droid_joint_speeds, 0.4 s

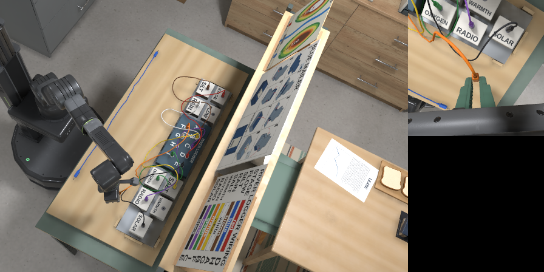R joints 27 43 29 5 105 -57, 601 -325 206, 8 6 -99, 53 -85 0, 11. Torso joints 305. Base. Camera 859 -644 1667, -4 43 -90, 90 41 16

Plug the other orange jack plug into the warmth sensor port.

[-0.10, -0.08, 0.20, 0.35, -0.76, 0.80, 1.00, 0.000, 0.000, 0.000, 0.000]
